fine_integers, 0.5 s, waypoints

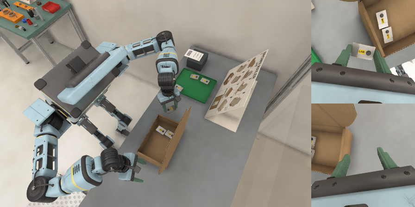R 605 -181 947, 43 23 -88, 45 -89 -1, 70. L 534 189 933, 21 -14 -97, -55 -84 0, 55. Base. Camera 814 -254 1864, -34 39 -86, 82 56 -7
60454,-18055,94713,-28471,-6690,-7275,6996,53422,18880,93295,29210,-8683,3752,5534,0,0,0

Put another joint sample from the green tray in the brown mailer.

60445,-18067,94756,-28463,-6691,-7283,6996,53388,5011,92558,31183,-145,4042,4565,2,1,4
